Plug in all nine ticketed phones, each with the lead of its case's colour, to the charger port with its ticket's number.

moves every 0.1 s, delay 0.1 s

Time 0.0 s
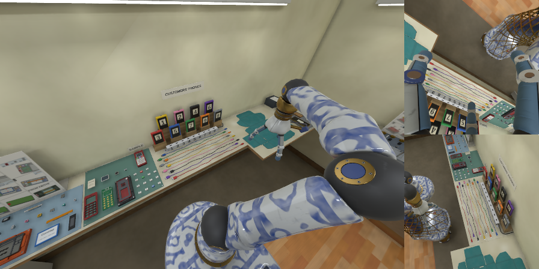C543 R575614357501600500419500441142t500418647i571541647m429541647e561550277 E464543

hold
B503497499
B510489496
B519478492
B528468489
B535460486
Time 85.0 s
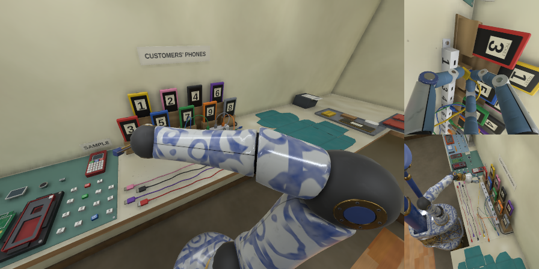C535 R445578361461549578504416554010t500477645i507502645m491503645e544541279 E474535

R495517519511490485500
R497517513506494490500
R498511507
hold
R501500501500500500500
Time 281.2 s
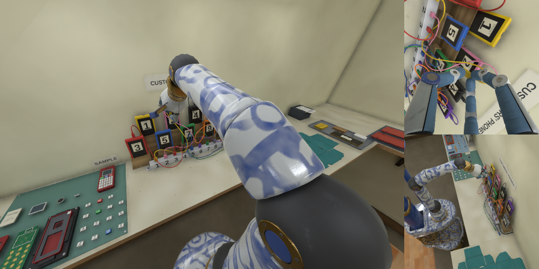C535 R463558378464567565474426562009t500479646i507503645m491503645e524537268 E474535

R438498515516501508500
R453506518513500507500
R470510517510500505500
R487509512506500503500
hold
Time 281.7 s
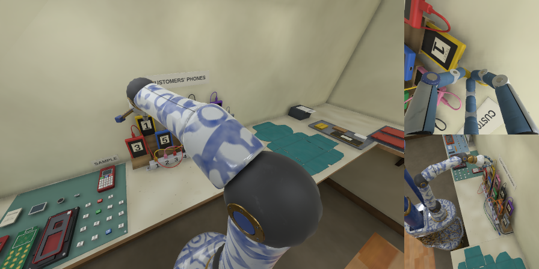C535 R436557385459545579484411542009t500479646i507503645m491503645e516537275 E474535

hold
hold
hold
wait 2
R501500501
hold
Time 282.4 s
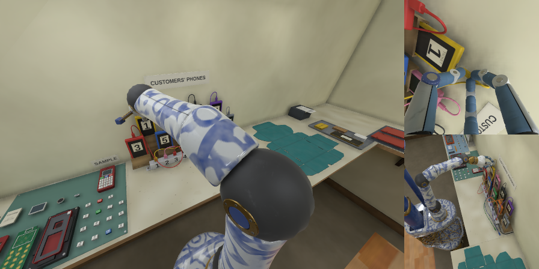C535 R435558386458543580485410540009t500479646i507503645m491503645e515537276 E474535

hold
hold
R499502499501500499500
R498505498502499498500
R498506499
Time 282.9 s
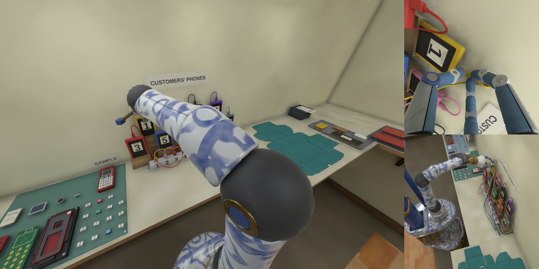C535 R435559386459542581484409540009t500479646i507503645m491503645e515537276 E474535

R499505500
R500503501
R500502501
R500503502
R500505502
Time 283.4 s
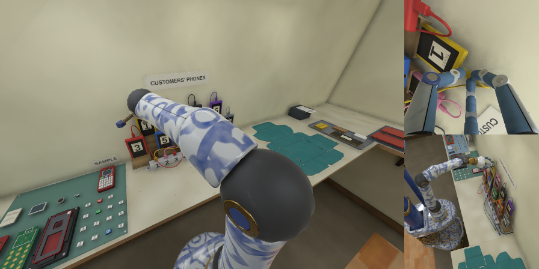C535 R434561386458542581484409538009t500479646i507503646m492503645e515537275 E474535

R500507501
R500510501
hold
hold
R500507502499501499500
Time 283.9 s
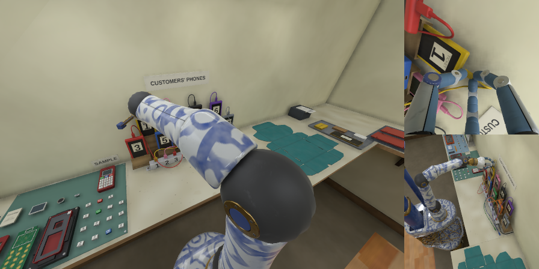C535 R434562386458541581484409538010t500483644i507508647m492508646e515537275 E474535

hold
hold
R500500502
R500495502
R500494502
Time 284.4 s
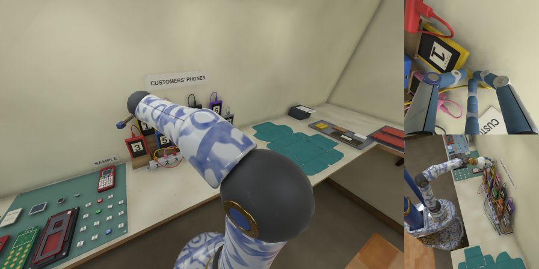C535 R434561386459541581484409538010t500481645i507506646m492506646e515537275 E474535

hold
R500499500
hold
hold
hold
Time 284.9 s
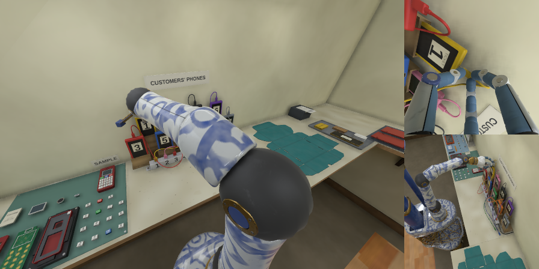C535 R434560386459542581483409539009t500479646i507503646m492503645e515537276 E474535

hold
R500499500501500499500
R500498500503500499500
R500500500
R500502500
R500503501
hold
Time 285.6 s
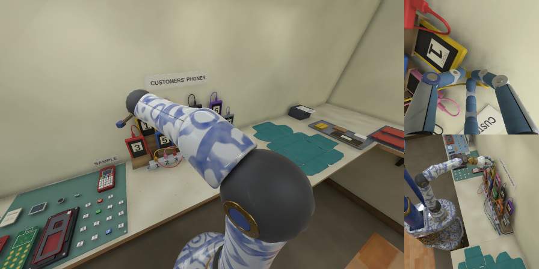C535 R434560386459540582483408536009t500479646i507503646m492503645e515537275 E474535

R499503501
R499504501
R500506501
R500508500
R500508500
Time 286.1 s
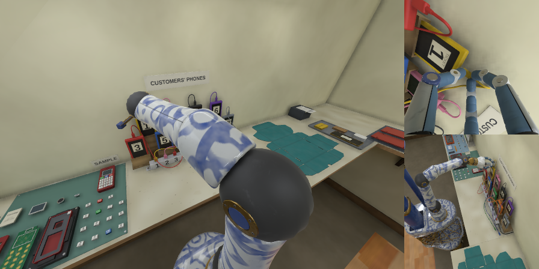C535 R434561386459540582483408536009t500480645i507504646m492504645e515537276 E474535

hold
hold
hold
R500507501
R500509500498500498500
R501509501492501496500
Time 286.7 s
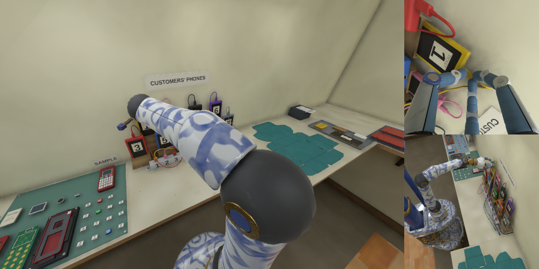C535 R434562386459539582483408535010t500482645i507507646m492507646e515537275 E474535

R500507502485501493500
R499506502481500491500i482486487m518487488
R499505502481499490500t500502500
R498505503481500490500
R498506503487500493500t500500501
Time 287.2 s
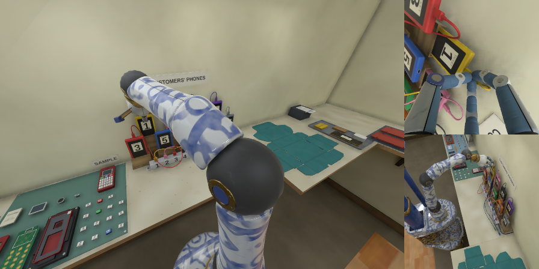C535 R435562386466563570473422556002t500492640i508505646m492505645e511538282 E474535

Rt500501500i481489487m518490488
Rm519490489
hold
R499501501500500500500
Rt500498501i484491491m515492491
R499502501t500497502i485493492m514493493
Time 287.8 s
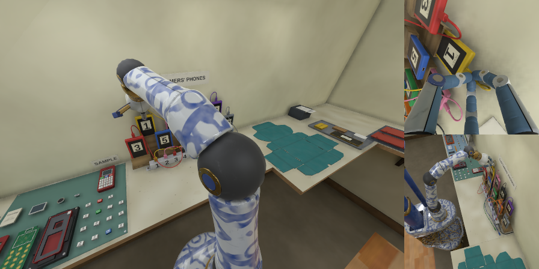C535 R435562386468568566470427561000t500492641i508503646m492503645e508539287 E474535

Rt500499501i484493491m515494492
Rt500501500i483493490m517493491
Rt500503499i481492489m518492489
Rt500504498i480491487m519492488
Rt500504498i479491487m520491487
Rt500504498
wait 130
R499502501t500502499i481492488m518493489
R499501501t500496502i493499495m507499495
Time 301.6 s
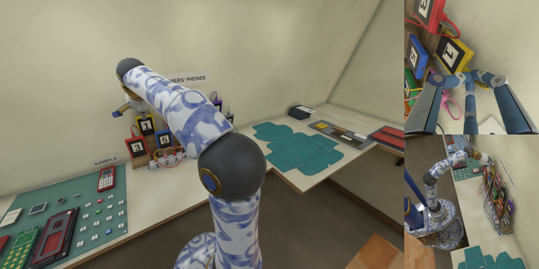C535 R435561386468568566470427561000t500492642i507501646m492501646e508539287 E474535

Rt500487504i508508499m493508499
R500501500t500484505i514511501m487511501
R501499498i515512501m486512501
R502496497i511507501
R503493494i504503500m496503500
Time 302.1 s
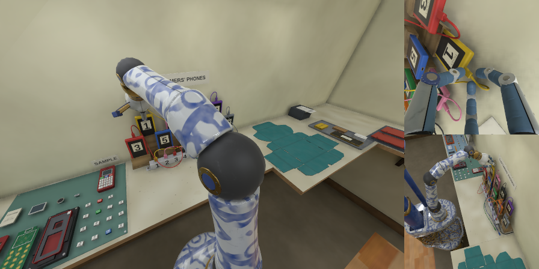C535 R435561386468568566470427562027t500477646i518510646m482510646e508539287 E474535

R506492491500499499500m499500501
R515491485501496497500
R527493482503493493500
R545498484505490490500
R558506490506488488500
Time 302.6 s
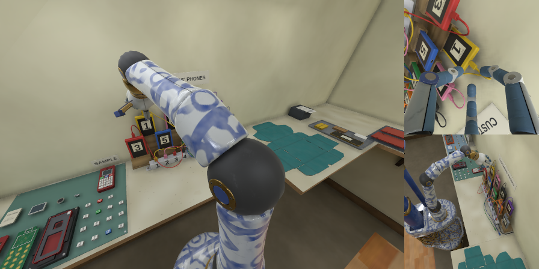C535 R441558380468569565463427558035t500475647i522513646m478513647e513537280 E474535

R565512497505488488500
R566516503505489489500
R564519508504489489500
R564521510503489488500
R561522512500489487500
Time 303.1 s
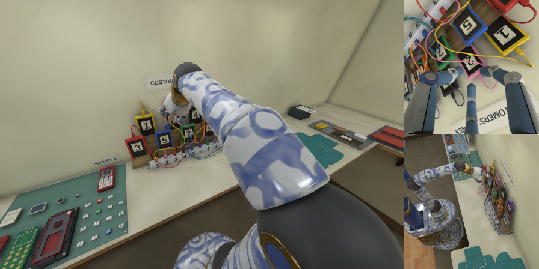C535 R473564378467568565439432541035t500475647i522513646m478513647e524538264 E474535

R561524513497489486500
R561525515494489485500
R560526516492489484500
R558528517490489484500
R556530518489488485500
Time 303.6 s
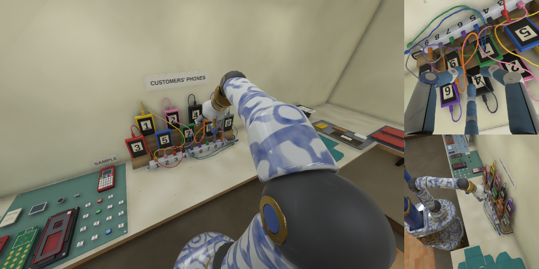C535 R505577385472580554418451530035t500475647i522513646m478513647e525537270 E474535

R555532519489488485500
R554534520488487485500
R552536520486486486500
R549540521485485486500
R543546520484485487500
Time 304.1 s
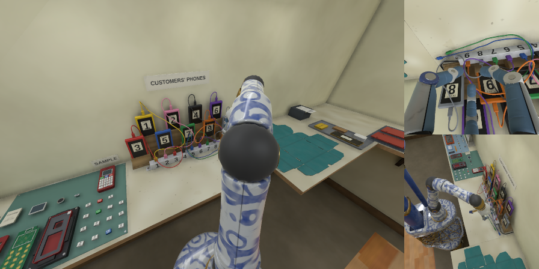C535 R534594393485594529403479516035t500475647i522513646m478513647e517541299 E474535

R536549519484485488500
R523544515487488491500
R510532509491491494500
R502516503
R501506501
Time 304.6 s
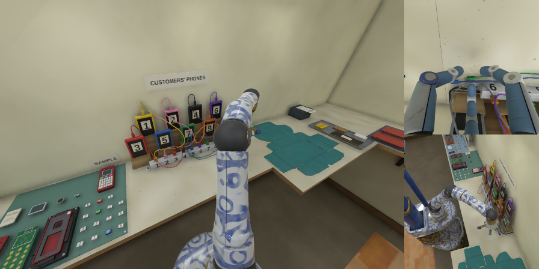C535 R550616401498600502400498495035t500475647i522513646m478513647e518554325 E474535

hold
R500499500500500499500
hold
hold
hold
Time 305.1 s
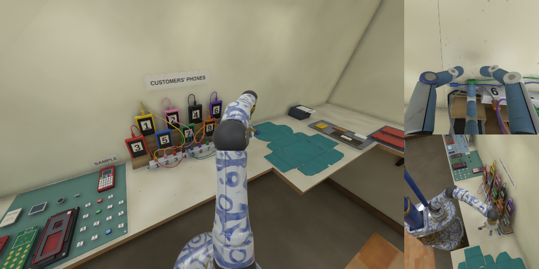C535 R551618401499600501400499494035t500475647i522513646m478513647e517555326 E474535

hold
R499500500
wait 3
R498506506501495501500
R497512512501492501500
R495514514501493500500
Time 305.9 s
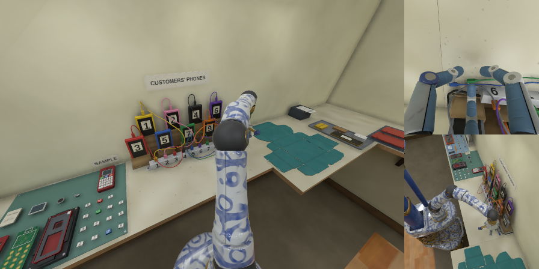C535 R550618402499600502400499491035t500475647i522513646m478513647e517555326 E474535

R494512511
R494510506
R497508503
R500504499
R503502497
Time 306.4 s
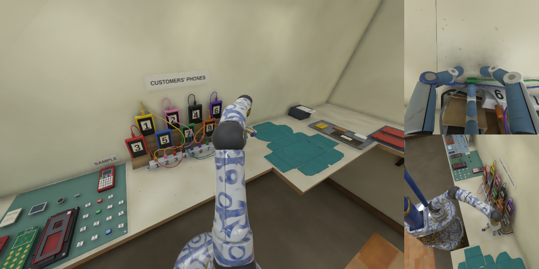C535 R548624406499600502401499485035t500475647i522513646m478513647e517558330 E474535

R506502493
R508502490
R509501489
R509501488
R509500488e499496495
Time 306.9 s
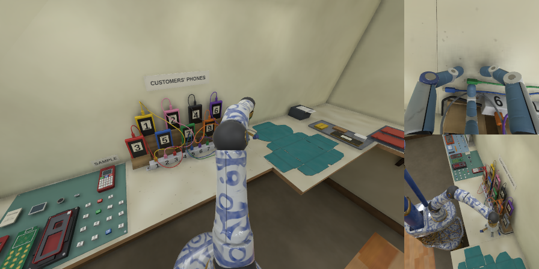C535 R551626403498600503401499485035t500475647i522513646m478513647e518556327 E474535

R509499489e499496495
R507500491
R506498493
R502493497
R500488501499499500500
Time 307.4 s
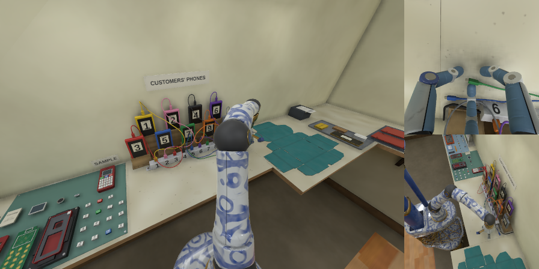C535 R555626398498600503401499485035t500475647i522513646m478513647e518554324 E474535

R495488503498490501500
R491492504498480502500
R489495504497474502500
R490495504497475502500
R494497503498484501500
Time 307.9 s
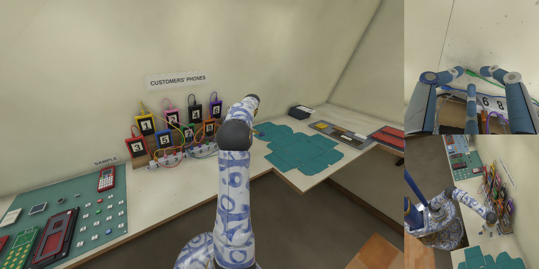C535 R552621399496600499407496463035t500475647i522513646m478513647e520555326 E474535

hold
R500500500500499500500
hold
R499500498500502501500
R495502491500510502500
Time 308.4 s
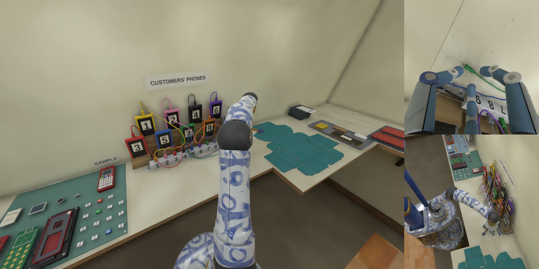C535 R550620399496600496414495450035t500475647i522513646m478513647e520556327 E474535

R491505485499517503500
R492507488499514502500
R497507496
R499504502
R498501505
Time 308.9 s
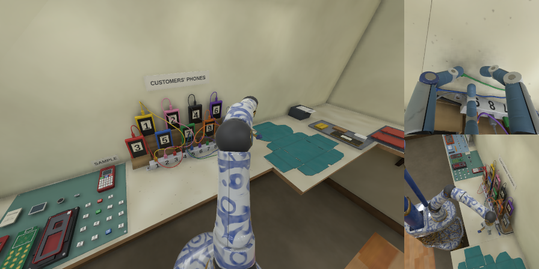C535 R547623395492600497406492466035t500475647i522513646m478513647e519553323 E474535

R497500507
R497500506
R498500506
R498500506
R498502505
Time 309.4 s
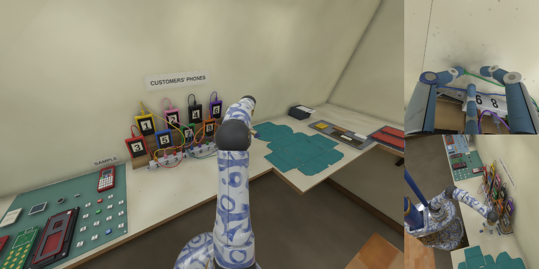C535 R546623398492600497406492466035t500475647i522513646m478513647e519555326 E474535

R499503504
R500502503
hold
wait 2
R502501501500499499500
R505501503501497498500
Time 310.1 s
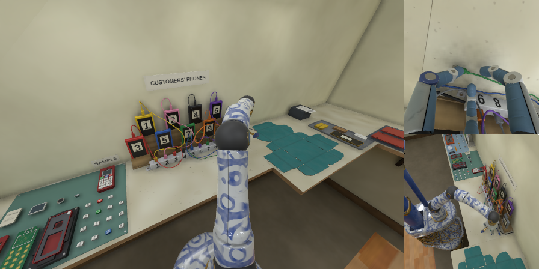C535 R546624400492600497406492466035t500475647i522513646m478513647e519556327 E474535

R507501504501496498500
R506502504t500499500
R503504502500498499500
R501506501
hold
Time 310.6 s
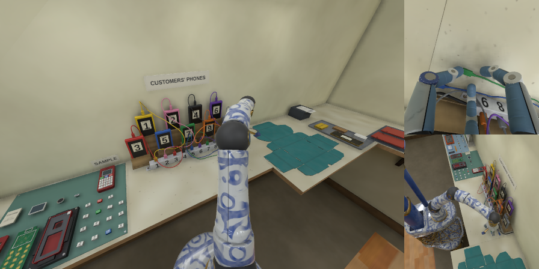C535 R548625401495600497408494461035t500475647i522513646m478513647e519557328 E474535

hold
hold
hold
Ri498499500m503498499
Ri496498500m505497499
hold
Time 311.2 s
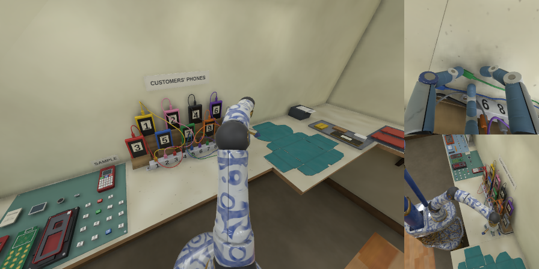C535 R549626401496600497408495461034t500475646i522513646m478512647e519557329 E474535

Ri496497500m504498500
Ri496497500m504498500
hold
Ri496498500m504498500
Ri496498500m504498500
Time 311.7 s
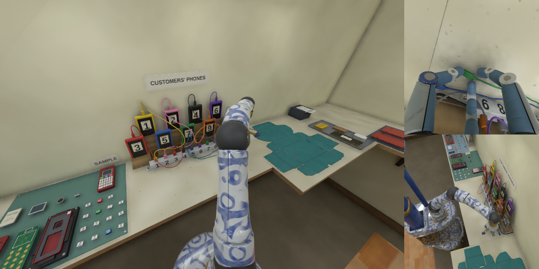C535 R549626401496600497408495461025t500475646i516509646m485509646e519557328 E474535

Ri496498500m504498500
Ri496498500m504498500
Ri496497500m504498500
Ri496497500m499500500
Ri496497500m499500500
